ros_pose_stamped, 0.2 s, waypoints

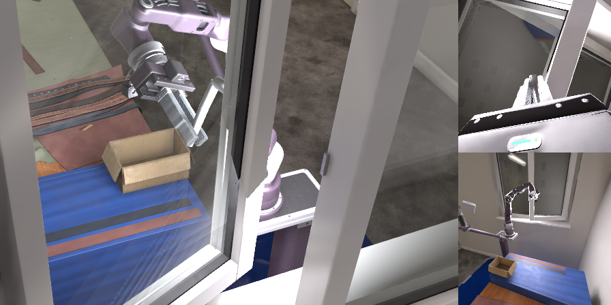R 390 218 1431, -14 93 -35, -80 -31 -52, 17. Camera 796 1094 2198, -37 -68 -64, -90 42 8
pose: {position: {x: 0.3900, y: 0.2185, z: 1.4309}, orientation: {x: -0.750, y: 0.333, z: 0.307, w: 0.481}}
gripper: {position: 0.0166}

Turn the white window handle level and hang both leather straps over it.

pose: {position: {x: 0.3984, y: 0.2217, z: 1.4371}, orientation: {x: -0.756, y: 0.301, z: 0.273, w: 0.513}}
gripper: {position: 0.0000}
